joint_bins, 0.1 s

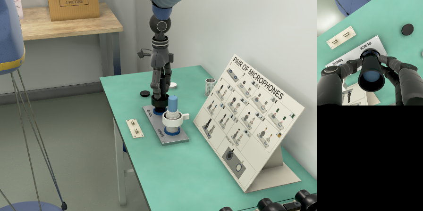R joints 94 39 -113 117 -70 -7 115, 636 -174 909, 0 0 -100, 62 78 0, 43, tips 0 -33 177, 15 32 178, -15 32 179. Torso joints 796. Base. Camera 138 -1417 1576, 32 82 -48, 93 -37 0

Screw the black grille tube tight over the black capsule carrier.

129 127 125 127 130 128 91 72 128 128 128 128 128 128 128 128 128 131 128 128 128
